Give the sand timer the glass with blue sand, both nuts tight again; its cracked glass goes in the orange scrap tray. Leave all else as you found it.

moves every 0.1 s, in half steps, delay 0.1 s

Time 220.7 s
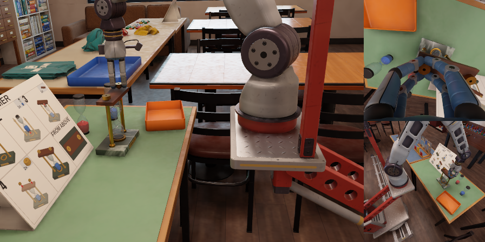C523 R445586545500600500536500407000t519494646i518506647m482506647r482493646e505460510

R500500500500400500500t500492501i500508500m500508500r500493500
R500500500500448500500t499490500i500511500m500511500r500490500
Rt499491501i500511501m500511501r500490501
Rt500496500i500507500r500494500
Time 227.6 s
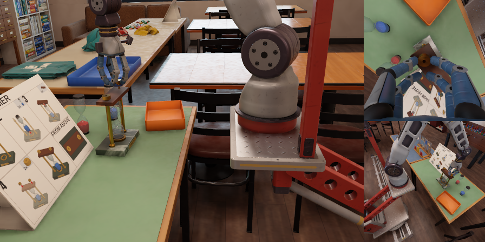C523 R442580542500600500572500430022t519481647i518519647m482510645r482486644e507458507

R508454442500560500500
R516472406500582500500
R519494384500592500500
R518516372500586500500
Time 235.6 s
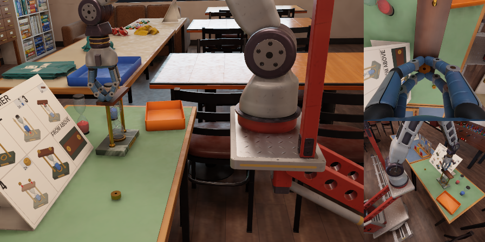C523 R439586517500600500599500516000t519495647i518507646m482506646r482494647e503457497

R500500500500376500500t499507496i500489495m500490495r500511495
R500500500500374500500t499508496i500487495m500489495r500512495
R500500500500374500500t499509496i500486494m500487494r500514494
R500500500500374500500t499509496
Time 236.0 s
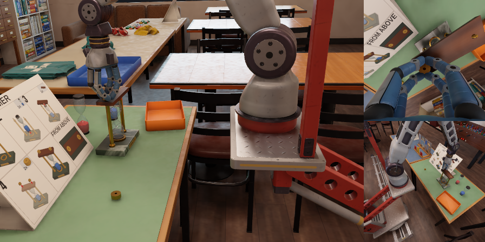C523 R439586517500600500550500586000t519496646i518507647m482506646r482494646e503457497

R500500500500374500500
R500500500500374500500
R500500500500374500500
R500500500500374500500
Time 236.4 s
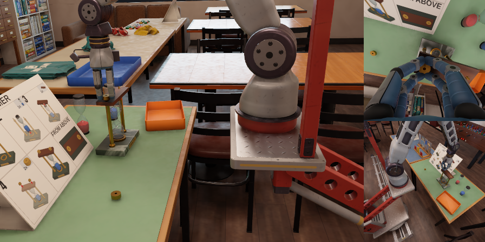C523 R439586517500600500464500593000t519496646i518507647m482506646r482494647e503457497

R500500500500374500500
R500500500500374500500
R500500500500374500500
R500500500500374500500
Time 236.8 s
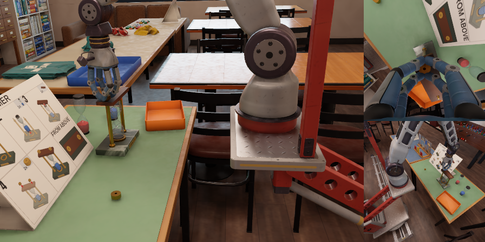C523 R439586517500600500405500530000t519496646i518507647m482506646r482494647e503457497

R500500500500374500500
R500500500500374500500
R500500500500374500500
R500500500500374500500
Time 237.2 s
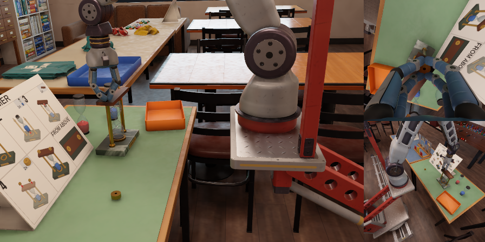C523 R439586517500600500417500445000t519496646i518507647m482506646r482494647e504457497

R500500500500372500500
R500500500500372500500
R500502500500374500500
R500502500500374500500
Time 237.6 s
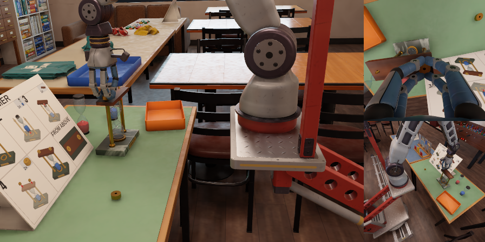C523 R439586517500600499492499400000t519496646i518507647m482506646r482494647e503457497

R500500500500374500500
R500500500502374501500t499504497i500492496m500493496r500508496
R500502500502382501500t499495499i500502499m500503499r500497499
R500500500500424500500t499488500i500509500m500510500r500490500
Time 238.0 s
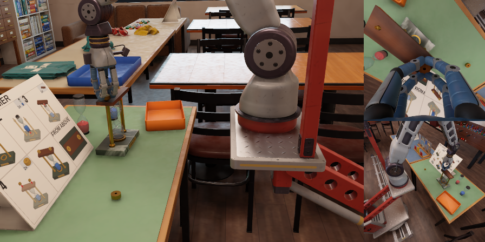C523 R439586517500600500572500431000t519495646i518507646m482506646r482494647e503457497

R500500500500470500500t500489501i500509501m500511501r500489501
Rt500490501i500509501m500511501r500490501
Rt500497500i500504500m500505500r500495500
R500500500500508500500m500501500r500499500
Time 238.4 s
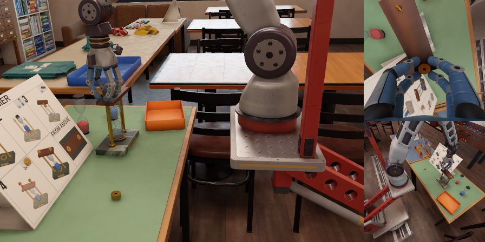C523 R439586517500600500586500450018t518482647i518516647m482517646r482483647e503457497

R500500500500550500500
R500500500500596500500
R500500500500620500500
R500500500500624500500
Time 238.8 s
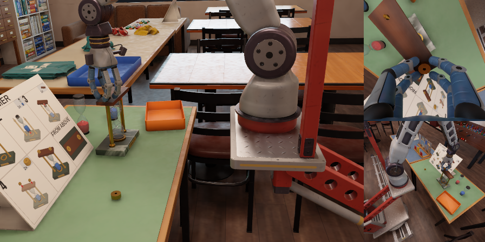C523 R439586517500600500556500417019t518483646i518517646m482517646r482483647e503457497

R500500500500626500500
R500500500500626500500
R500500500498626499500
R500500500498626499500
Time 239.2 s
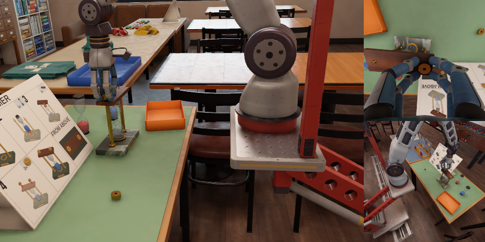C523 R439586517500600500471500404019t518483646i518517646m482517646r482483647e503457497

R500500500500626500500
R500500500500626500500
R500500500500626500500
R500500500500626500500
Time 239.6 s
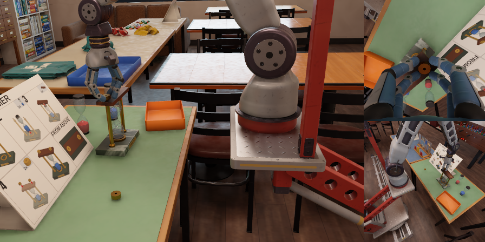C523 R439586517500600500407500463019t518483646i518517646m482517646r482483647e503457497

R500500500500626500500
R500500500500626500500
R500500500500626500500
R500500500500626500500
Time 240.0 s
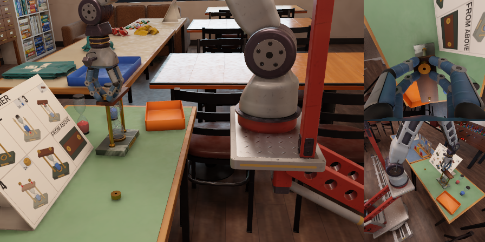C523 R439586517500600500413500550019t518483646i518517646m482517646r482483647e503457497

R500500500500626500500
R500500500500626500500
R500500500500626500500
R500500500500626500500t500501500i500499500m500499500r500502500
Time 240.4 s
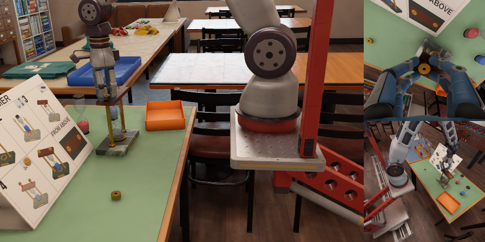C523 R439586517500600500485500599019t518483646i518517646m482517646r482483647e503457497

R500500500500626500500t500505500i500495500m500495500r500506500
R500500500500626500500
R500500500500626500500t500505500i500495500m500495500r500506500
R500500500500626500500t500505500i500495500m500495500r500506500
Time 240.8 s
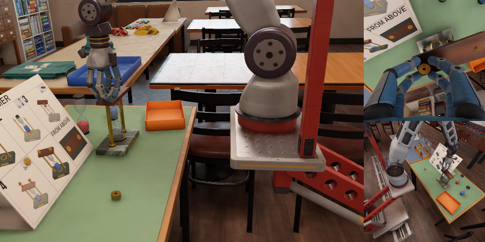C523 R439586517500600500568500573010t518487646i518513646m482513646r482488647e503457497

R500500500500626500500t500504500i500495500m500495500r500506500
R500500500500618500500t500504500i500495500m500495500r500506499
R500500500500576500500t501500500i500495500m500495500
Rt500501499i500499499m500498499
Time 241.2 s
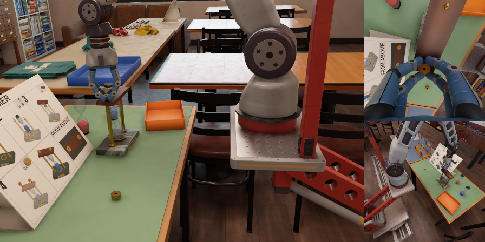C523 R439586517500600500600500498001t518491647i518508647m482509647r482494647e503457497

Rt500505498i500494497m500493497r500507497
R500500500500500500500t500507498i500492496m500491496r500510496
R500500500500492500500t500506498
R500500500500450500500
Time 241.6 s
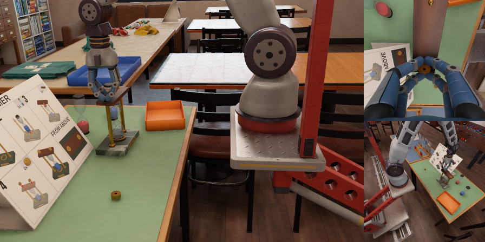C523 R439586517500600500600500493000t519494646i518507646m482507646r482495646e503457497

R500500500501404498500t500502499i500495498m500494498r500507497
R500500500500380500500
R500500500500376500500t499503499i500493498
R500500500500374500500i500492497m500495498r500506497
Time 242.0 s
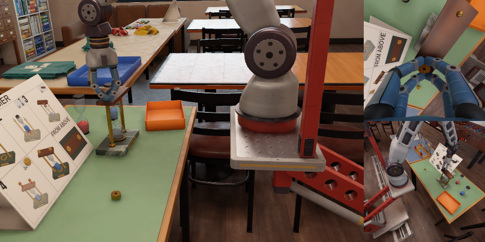C523 R439586517500600500583500556000t519494646i518507646m482505646r482497646e503457497

R500500500500374500500t499504498m500495497r500507496
R500500500500374500500i500491496m500494497
R500500500500374500500r500507497
R500500500500374500500
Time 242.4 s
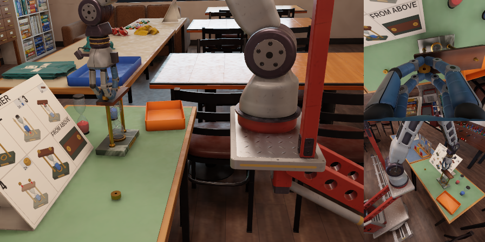C523 R439587517500600500508500600000t519494646i518507646m482504645r482497645e503457497

R500500500500374500500
R500500500500374500500
R500500500500374500500
R500500500500374500500
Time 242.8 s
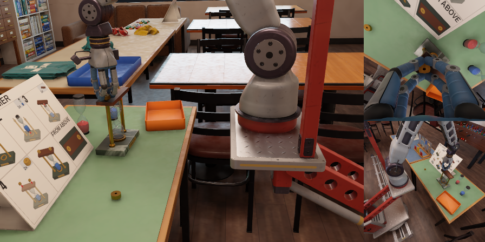C523 R439586517500600500427499569000t519494646i518507646m482504645r482497646e503457497

R500500500500374500500
R500500500500374500500
R500500500500374500500
R500500500501374498500
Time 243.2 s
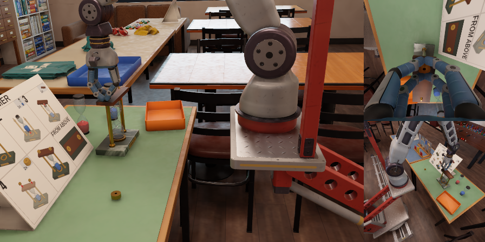C523 R439586517499600500401499486000t519494646i518507646m482504645r482497646e503457497

R500500500501374498500
R500500500500372500500
R500500500500374500500
R500500500500374500500
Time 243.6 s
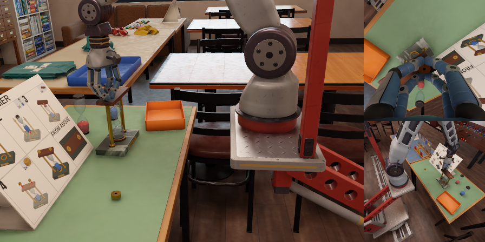C523 R439586517500600500450500414000t519494646i518507646m482504645r482497646e503457497

R500500500500374500500
R500500500500374500500
R500500500500374500500i500492497m500495498
R500500500500374500500t500501499i500496498m500499499r500502498
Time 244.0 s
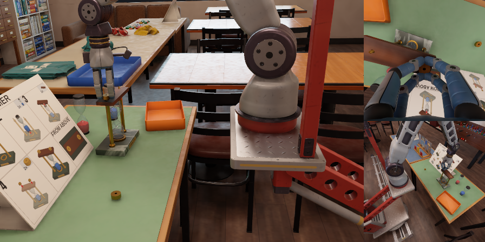C523 R439586517500600500536500407000t519494646i518507646m482504645r482497646e503457497

R500500500500382500500t500494501i500504500m500507501r500493500
R500500500500422500500t500490501i500509500m500512501r500486501
Rt500489501i500510500m500513501r500486501
Ri500509501m500511501r500488501
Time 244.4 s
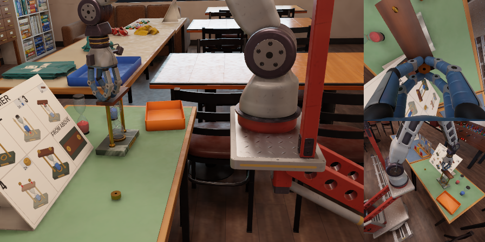C523 R439586517500600500586499449009t519487646i518512646m482511646r482489646e503457497

Rt500497500i500504500m500504500r500496500
R500500500500508500500t499500500i500501500m500501500
R500500500500550500500t500501500m500499500
R500500500500596500500r500501500
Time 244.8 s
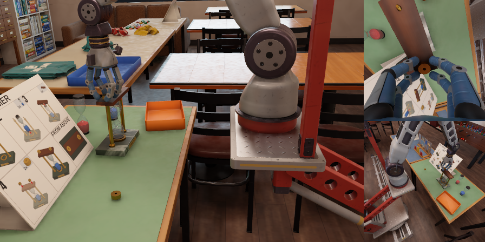C523 R439586517500600500584499445019t518482647i518517646m482518646r482482646e503457497

R500500500500620500500
R500500500500624500500
R500500500500626500500
R500500500500626500500
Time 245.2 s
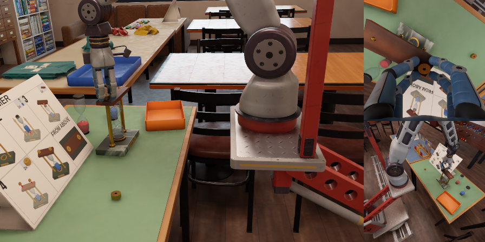C523 R439586517500600500515500401018t519483647i518517646m482517646r482483646e503457497

R500500500500626500500
R500500500500626500500
R500500500500626500500
R500500500500626500500
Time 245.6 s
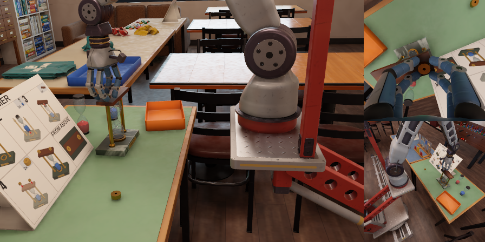C523 R439586517500600500432500427018t519483647i518517646m482517646r482483646e503457497

R500500500500626500500
R500500500500626500500
R500500500500626500500
R500500500500626500500
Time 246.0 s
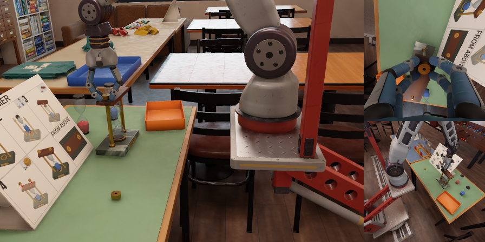C523 R439586517500600500400500507018t519483647i518517646m482517646r482483646e503457497

R500500500500626500500
R500500500500626500500
R500500500499626502500
R500500500499626502500
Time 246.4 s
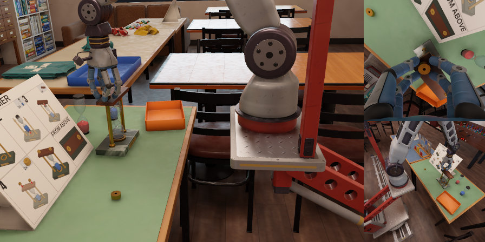C523 R439586517500600500443500582018t519483647i518517646m482517646r482483646e503457497

R502500501500626500500
R500500500500626500500t500502500i500499500m500499500r500501500
R500500500500626500500t500505500i500496500m500496500r500505500
R500500500500626500500
